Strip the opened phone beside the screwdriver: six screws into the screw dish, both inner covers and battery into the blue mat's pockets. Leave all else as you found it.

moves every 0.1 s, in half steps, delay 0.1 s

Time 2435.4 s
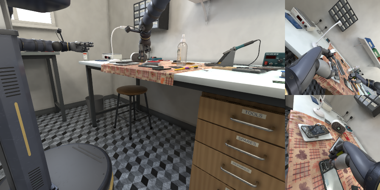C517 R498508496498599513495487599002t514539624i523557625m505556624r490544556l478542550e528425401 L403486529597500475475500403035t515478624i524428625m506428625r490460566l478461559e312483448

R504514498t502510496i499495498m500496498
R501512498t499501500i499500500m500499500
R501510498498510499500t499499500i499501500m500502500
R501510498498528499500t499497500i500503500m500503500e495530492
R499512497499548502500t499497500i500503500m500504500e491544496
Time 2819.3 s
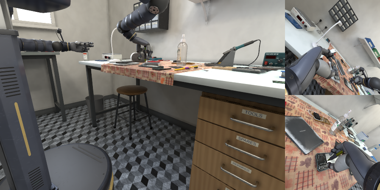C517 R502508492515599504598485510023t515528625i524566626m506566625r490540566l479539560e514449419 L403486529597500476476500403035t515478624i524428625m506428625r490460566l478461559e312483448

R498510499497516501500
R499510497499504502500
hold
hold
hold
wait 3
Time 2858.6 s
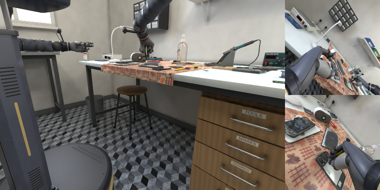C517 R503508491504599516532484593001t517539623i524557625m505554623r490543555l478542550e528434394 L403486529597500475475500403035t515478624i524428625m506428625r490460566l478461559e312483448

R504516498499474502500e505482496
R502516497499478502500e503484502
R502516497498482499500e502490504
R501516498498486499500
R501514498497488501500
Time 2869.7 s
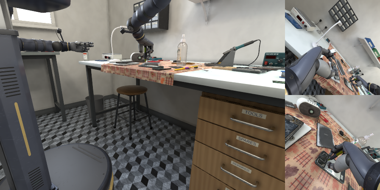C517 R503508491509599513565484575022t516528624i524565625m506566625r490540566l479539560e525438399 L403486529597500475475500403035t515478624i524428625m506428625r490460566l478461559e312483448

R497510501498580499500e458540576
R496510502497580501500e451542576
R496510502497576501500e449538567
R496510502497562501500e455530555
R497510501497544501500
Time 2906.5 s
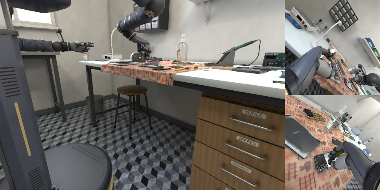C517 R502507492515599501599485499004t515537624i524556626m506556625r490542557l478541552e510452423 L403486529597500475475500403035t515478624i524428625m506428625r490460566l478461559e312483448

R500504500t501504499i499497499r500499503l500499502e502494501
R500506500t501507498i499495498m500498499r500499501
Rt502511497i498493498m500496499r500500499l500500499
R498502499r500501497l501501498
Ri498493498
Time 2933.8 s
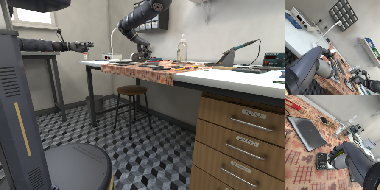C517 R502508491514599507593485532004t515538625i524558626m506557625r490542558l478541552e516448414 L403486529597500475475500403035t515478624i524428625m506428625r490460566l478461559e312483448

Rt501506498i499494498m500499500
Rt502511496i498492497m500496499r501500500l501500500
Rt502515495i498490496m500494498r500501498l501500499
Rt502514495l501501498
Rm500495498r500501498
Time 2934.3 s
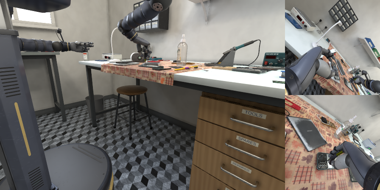C517 R502508491513599507593485532003t515539624i524557625m506556625r490542558l479541553e516448414 L403486529597500475475500403035t515478624i524428625m506428625r490460566l478461559e312483448

Ri498491497m500496498r500501498l500501498
Rt501509497i498494498m500497499l500500499
Rt500503499i499498499m500499499r500500501l500500501
Rt500499500i500501500m500501500
Rt500498500i500502500m500502500
Rt500497500i500503500m500504500
Rt500495500i500504500m500505500r500499500l500499500
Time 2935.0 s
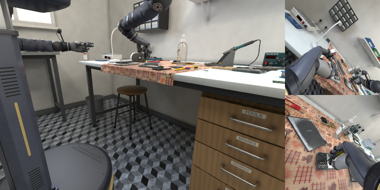C517 R502508491514599507593485532007t515537624i524560626m506558625r490543558l478542553e516448414 L403486529597500475475500403035t515478624i524428625m506428625r490460566l478461559e312483448

Rt500492500i500507500m500509500r500498503l500500502
Ri500505500m500506500r500498504l501497503
Rr500500504l501498503
Rr500500504l500499502
R501506498497504501500m500499500r500500502l500500502
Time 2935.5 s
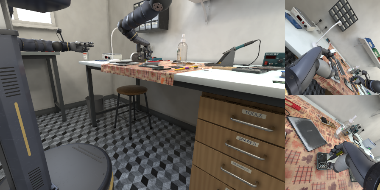C517 R502508491514599507593485532022t515529624i524566626m506566625r490541562l479539556e516448414 L403486529597500475475500403035t515478624i524428625m506428625r490460566l478461559e312483448

R501508498497520501500t500499500r500500502
R502510501500538500500r500500502l500500502e477514533
R501508503500546500500
R500508504499542502500r500499501l501500502
R499508502499524502500
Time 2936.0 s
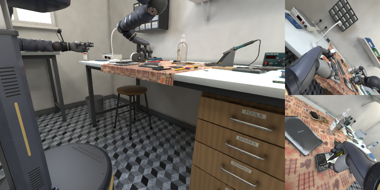C517 R502508492515599503599485505023t515528624i524566626m506565625r490541566l478539558e512450420 L403486529597500475475500403035t515478624i524428625m506428625r490460566l478461559e312483448

hold
hold
hold
hold
hold
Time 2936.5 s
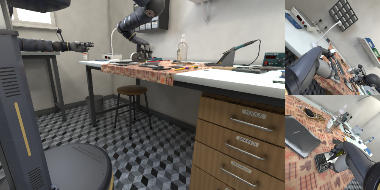C517 R502508492515599502599485499023t515528624i524566626m506565625r490540566l479539559e510451423 L403486529597500475475500403035t515478624i524428625m506428625r490460566l478461559e312483448

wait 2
Rt500504501i499495500m501497501
Ri499494500m501496501
Rt500505500i500494500m500496500
Rt500507500i500494500m500494500
Ri500495500m500494500
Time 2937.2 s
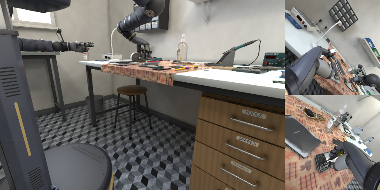C517 R502508492515599502599485499015t515532625i524561626m507562626r490540566l479539559e510451423 L403486529597500475475500403035t515478624i524428625m506428625r490460566l478461559e312483448

Rt500503500i500498500m500497500
Rt501504498i499497498m500499498
Rt500502499i500497499m500497499
R499510497t500503499i500496499m500496499
R500514496t501506498i499496499m500497499
R500518496t501513496i498494498m499495497r500500498l500500498
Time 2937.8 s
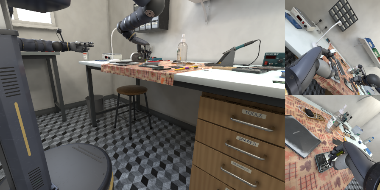C517 R502508492515599502599485499006t515536624i525557626m507557626r490540566l479539559e510451422 L403486529597500475475500403035t515478624i524428625m506428625r490460566l478461559e312483448

R499518497497496501500t502519493i498491497m499493496r500500497
R500518496497492501500i498491496l501500497
R502518494497488501500i498490496m500493497r500500497
R502518494499484502500r500500497l501500497
R503518495499480502500r500500497
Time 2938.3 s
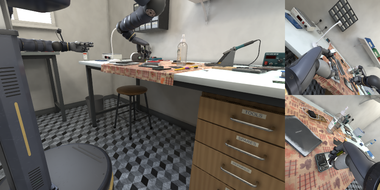C517 R502508492515599503599485506003t515539624i524557625m506556624r490540562l480539556e511451421 L403486529597500475475500403035t515478624i524428625m506428625r490460566l478461559e312483448

R503518495497476501500
R502518494497474501500r500500497l500500498
R502518494496470502500e521486475
R503518495496468502500
R502518494497466501500t502516495m499495498r499501498l500501499
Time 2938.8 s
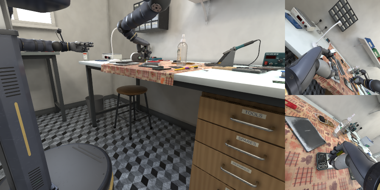C517 R502508491514599507594485530003t515539624i524557625m506556624r491540558l479539553e516448416 L403486529597500475475500403035t515478624i524428625m506428625r490460566l478461559e312483448

R503518492497466501500
R503518492497466501500
R504518493499466502500t501514495i498492497m500496498r500502499l500501499
R504518493499466502500t501511496i498493498m501497499
R504518493497466501500t501509497i498494498m501498499l500501499e517482470
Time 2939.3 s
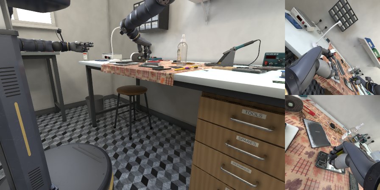C517 R502508491512599511580484558002t515539624i525557625m505555624r490541557l478541552e521444407 L403486529597500475475500403035t515478624i524428625m506428625r490460566l478461559e312483448

R505518496496466502500t501507497i498494498m500499499r500502499e515480474
R505518496496466502500t500506498i498494498m500499500e513482473
R503518495497466501500t500505498i498495498m500499500r500501500
R503518495497464501500t501509497i498493497l500500501
R503518495497466501500t501510496i498492497m500498499
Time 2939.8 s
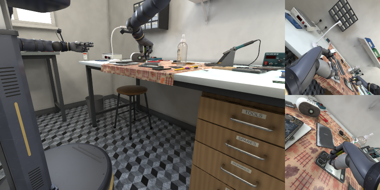C517 R503508491508599514557484581004t515538624i524558626m506556625r490543556l478541551e525438399 L403486529597500475475500403035t515478624i524428625m506428625r490460566l478461559e312483448

R505518496497466501500t501512496i498491497m500497499
R505518496497466501500t501513495i498490496m500496498l500500499
R505518496499468502500t501515494i498489496m500495498
R505518496499470502500
R505518496497472501500t502516494
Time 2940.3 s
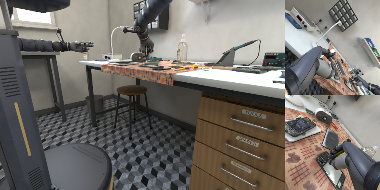C517 R503508490503599516529484594002t515539624i524557625m506556625r490543556l478541551e528434393 L403486529597500475475500403035t515478624i524428625m506428625r490460566l478461559e312483448

R504516498497474501500
R504514498497478501500e504480505
R504514498497482501500
R503512499497486501500t502514495
R503512499497490501500
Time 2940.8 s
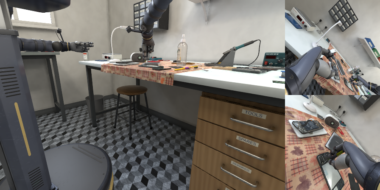C517 R503508491500599516508484598002t515539624i524557625m506556625r490543556l478541551e529428393 L403486529597500475475500403035t515478624i524428625m506428625r490460566l478461559e312483448

hold
Rt501514495m500497498
Rt501513496i498491497
hold
hold
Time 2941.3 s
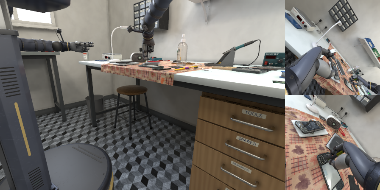C517 R503508491499599515505485599003t514539624i525557625m506556624r490543556l478541551e529427393 L403486529597500475475500403035t515478624i524428625m506428625r490460566l478461559e312483448

Rt502513495i498494498m500495498
Rt502512496m500496498
Rt502509497i498496498m500497498
R501510498t501503499i500498499m500499499
Rt500499500i501500500m500501500
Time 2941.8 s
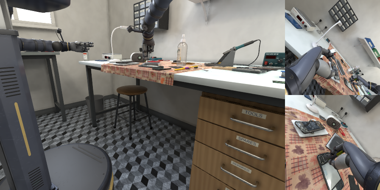C517 R503508491499599515505485599003t514539624i524557625m506556624r490543556l478541551e529427393 L403486529597500475475500403035t515478624i524428625m506428625r490460566l478461559e312483448

R501508498t500498500i500501500m500502500
Rt500497500i500503500m500503500
R500510500498516499500t500496500i500504500m500504500
R498510499498536499500t500492500i500508499m500509500r500500503l500499501
R497508498500556500500t501493500i499506500m500506501r500498506l501498505
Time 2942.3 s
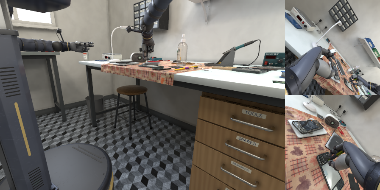C517 R503508491501599515513485598012t514534624i525561626m506560625r490543556l478541551e529428393 L403486529597500475475500403035t515478624i524428625m506428625r490460566l478461559e312483448

R498508499500572500500r500499504l501499504e484546528
R497510501499578502500r500498506l501499506
R496508502500580500500r500498503
R496508502498580499500r500498503l500499504
R496508502498580499500r500500502l500500502e458544576
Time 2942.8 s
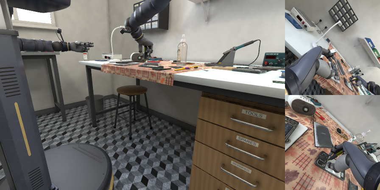C517 R503508491510599512572485567023t515528624i524566625m506566625r490540564l479539558e524440401 L403486529597500475475500403035t515478624i524428625m506428625r490460566l478461559e312483448

R496508502498580499500e455538578
R498508503497578501500e451536573
R498508503497566501500e453532558
R499508502498550499500e463522543
R498508499500530500500
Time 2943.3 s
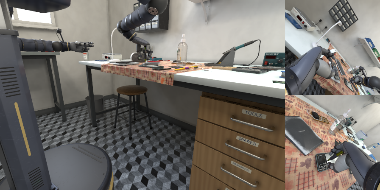C517 R502508492515599503599485507023t515528624i524566625m506566625r490541566l478539559e513450420 L403486529597500475475500403035t515478624i524428625m506428625r490460566l478461559e312483448

hold
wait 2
R500508500
hold
hold
Rt500504500i500495500m500496500
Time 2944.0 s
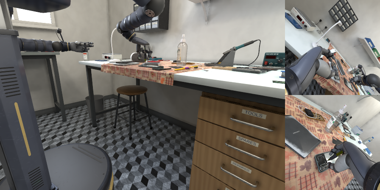C517 R502508492515599502599485499023t515528624i524566625m506566625r490541566l478539559e510451423 L403486529597500475475500403035t515478624i524428625m506428625r490460566l478461559e312483448

Rm500495500
Rt500504500i500494500m500495500
Rt500504500i500494500m500495500
Rt500504500i500494500m500495500
Rt500504500
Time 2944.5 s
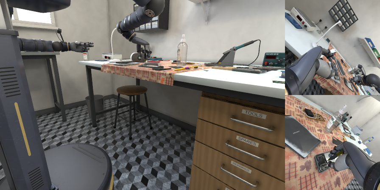C517 R502508492515599502599485499011t515533624i524559626m506559626r490541566l478539559e510451423 L403486529597500475475500403035t515478624i524428625m506428625r490460566l478461559e312483448

Rt500504500i499499499
Rt500502499i499496498m500498498
Rt501509497i498493497m500495497r500500498l501500498
Rt502515494i498489497m500492496r500500497
Rt502515494i498489497l501500497
R499514497t501515494m500493497r500500497
R500518496i497489496m500492497r500500497l500500498
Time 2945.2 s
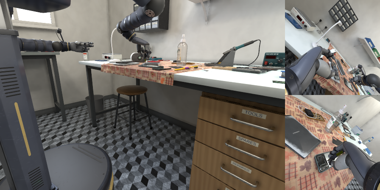C517 R502508492515599502599485499003t515538623i525556626m506555625r491540563l479539557e510451423 L403486529597500475475500403035t515478624i524428625m506428625r490460566l478461559e312483448

R500518496497496501500t502515494i497490496l500500498
R502518497497492501500r499500497l500501498
R500518496498486503500
R500518496498482503500r500501497l500501498
R500518496497480501500
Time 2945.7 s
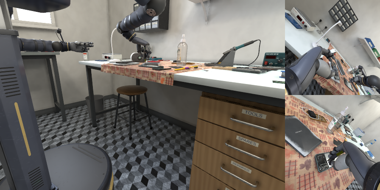C517 R502508492515599503599485506002t516538623i524556626m507555625r490540559l479540554e511451421 L403486529597500475475500403035t515478624i524428625m506428625r490460566l478461559e312483448

R500518496497478501500
R502518494497474501500t501515495r499501498l500501498
R500518493498470503500
R502518494498468503500
R502518494497466501500t501514495i498491497m499494497r500502499e521484471
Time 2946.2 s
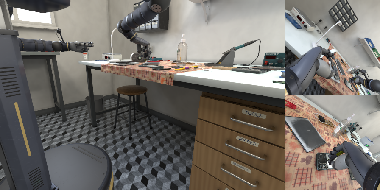C517 R502508491514599507594484529002t516538623i524556626m507555625r490542556l478541551e516449416 L403486529597500475475500403035t515478624i524428625m506428625r490460566l478461559e312483448

R500518493497464501500t500513495e521482471
R502518494497464501500t500512496i498492497m499495497r500501500e519486467
R502518494496466502500t500511496e516488468
R502518494496466502500m500495498e516486468
R503518492497466501500e516486468
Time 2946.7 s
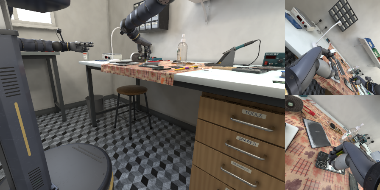C517 R502508491512599511580484558002t515538623i525556626m506555625r490543556l478542551e521444408 L403486529597500475475500403035t515478624i524428625m506428625r490460566l478461559e312483448

R503518492497466501500t501513495i497491496m500494497e513488468
R503518495496466502500e513486468
R503518495496466502500i497490497m500493497e511486472
R504518493497466501500t501515495i497489497m500492497e511484472
R504518493499466502500t501515494i497489496e510484473
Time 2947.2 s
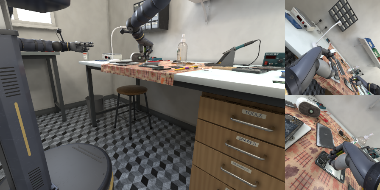C517 R503508491508599514557484581002t515538623i525556626m506555625r490543556l478542551e525439400 L403486529597500475475500403035t515478624i524428625m506428625r490460566l478461559e312483448

R503518495497466501500t501515495
R503518495496466502500t500512496i498491496m499494497
R503518495496466502500t500510497i498492497m499495498
R503518495497468501500t500509497
R503518495497472501500t500508497i498493498m500496498
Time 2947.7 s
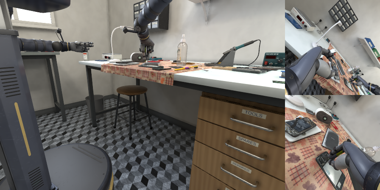C517 R503508491503599516528484595002t515538624i525556626m506555625r490543556l478542551e528433394 L403486529597500475475500403035t515478624i524428625m506428625r490460566l478461559e312483448

R505516496497476501500
R502516497497480501500
R502514497497482501500
R504512498497486501500
R504512498497490501500t500509497
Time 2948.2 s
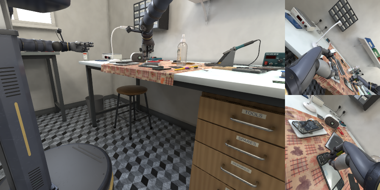C517 R503508491500599516508484598003t515538624i525556626m506555625r490543556l478542551e529429393 L403486529597500475475500403035t515478624i524428625m506428625r490460566l478461559e312483448

Ri498492497
hold
Rt501509497i498493497m500495498
hold
hold
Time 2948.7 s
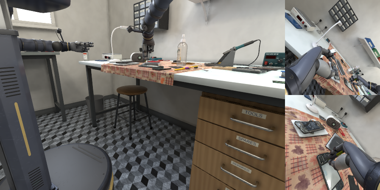C517 R503508491500599516505484599003t515538624i525556626m506555625r490543556l478542551e529428393 L403486529597500475475500403035t515478624i524428625m506428625r490460566l478461559e312483448

R501510498t500505499i499496499m500497499
R501510498497500501500t499500500i500499500m499500500
R501508498t500499500i500501500m500502500
R501508498499502502500t500497500i500503500m500503500
R499510497500518500500t500496500i500504500m500504500e496516502
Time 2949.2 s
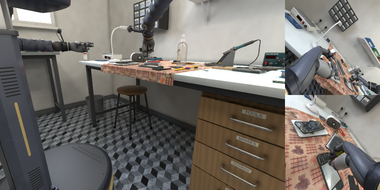C517 R503508491499599515505485599005t515536624i525557626m506556625r490543556l478542551e529427393 L403486529597500475475500403035t515478624i524428625m506428625r490460566l478461559e312483448

R499508497498538499500t500492500i500510499m500509500r500499502l500499501e492530505
R497508498497558501500t500494500i499508499m500510500r500497503l501497503e488544511
R496510500499572502500m500506500r500499505l501498505e482552529
R494508501500578500500i499501500r500499504e477550547
R496508502498580499500l500500502e472548563
